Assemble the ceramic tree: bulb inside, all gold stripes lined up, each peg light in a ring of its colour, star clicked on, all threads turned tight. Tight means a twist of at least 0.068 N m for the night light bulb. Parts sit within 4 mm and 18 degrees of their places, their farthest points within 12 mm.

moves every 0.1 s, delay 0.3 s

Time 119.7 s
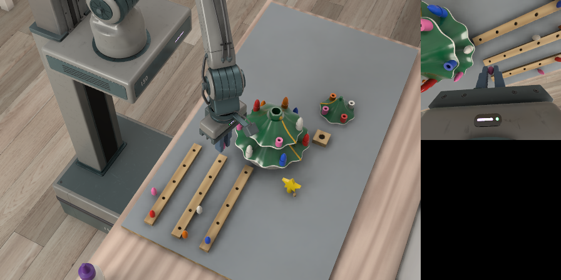C554 R512760435499600500431500428013e487645498

R544478501500502500500
R541481501
R531488501
R518496501
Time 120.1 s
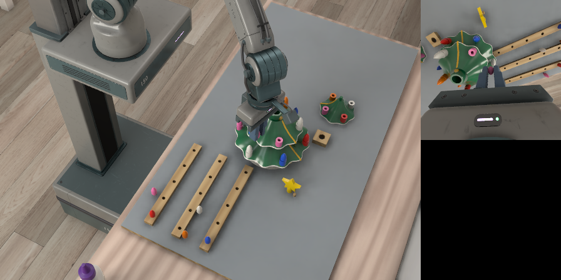C554 R529751436499600500429499430013e491647501

R508500500
hold
hold
R499500500
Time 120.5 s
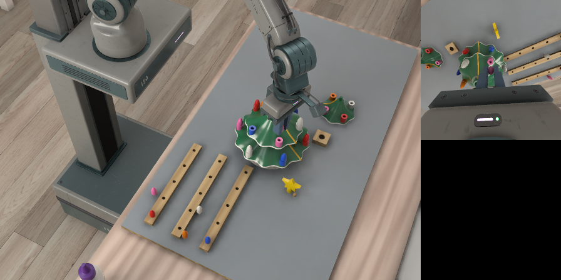C554 R541746436499600500428499431013e496651502

hold
hold
R500508499
R499515499
R499518499e507507498
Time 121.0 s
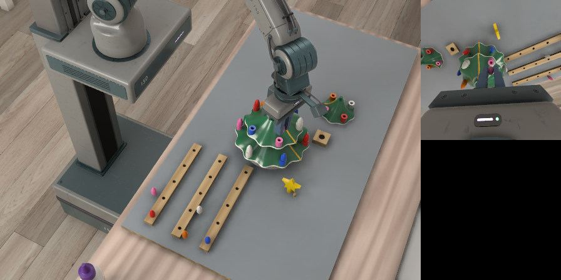C554 R541746436499600500428499431013e496651502

R500516500e507507499
R500513500e505505499
R500509500
R500505500
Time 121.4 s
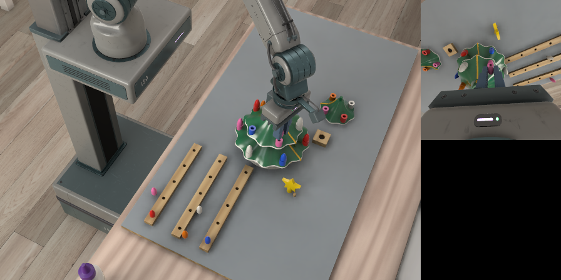C554 R541751436499600500428500431013e498652501

hold
hold
hold
R499500500500500500510
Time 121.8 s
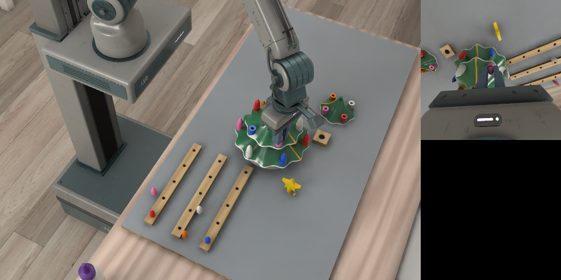C554 R541756436499600500428500431013e499654500

hold
hold
hold
hold
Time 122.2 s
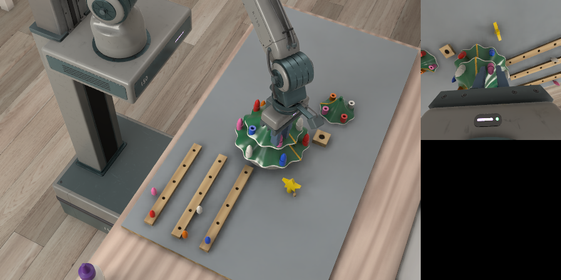C554 R541756436499600500428499431023e499654500

R500499500
R500494500
R500487500
R498482497
R493480491
R485486480500498500500
R476496468500496500500
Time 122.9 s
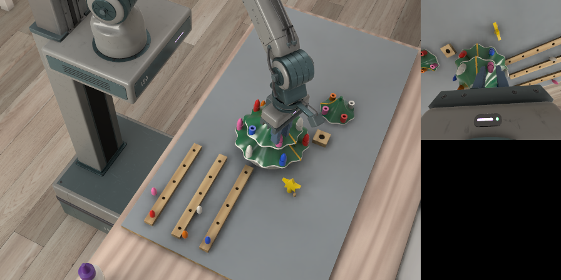C554 R541753436499600500428499431023e498653501

R470506461501494500500
R468513460500493500500
R468517461500492500500
R469520461500491500500e496514470
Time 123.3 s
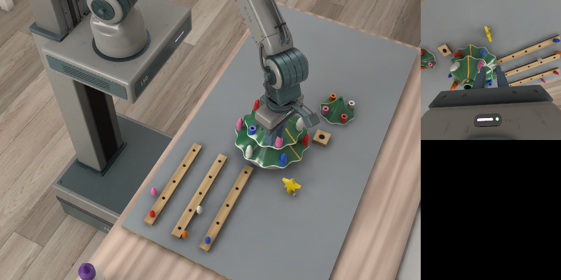C554 R535748428499600500430499429023e495652497

R469522461500491499500e495517469
R470523462500491500500
R470523462499491500500
R470523462499492500500
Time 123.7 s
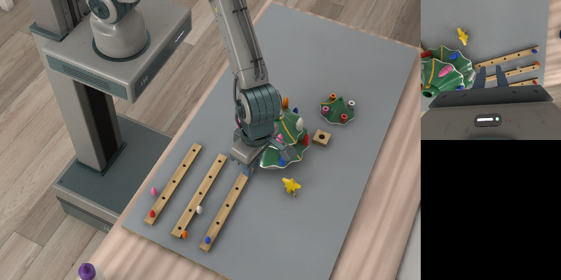C554 R521754411499600501439500421023e492656483

R471523464500494500500
R473523466500495500500
R478521473500496500500
R486516483
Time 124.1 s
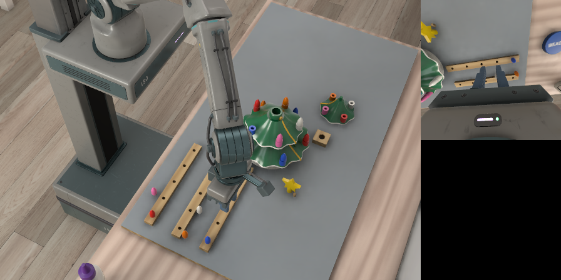C554 R508765394500600501450500413023e488665469

R494510492
hold
hold
hold
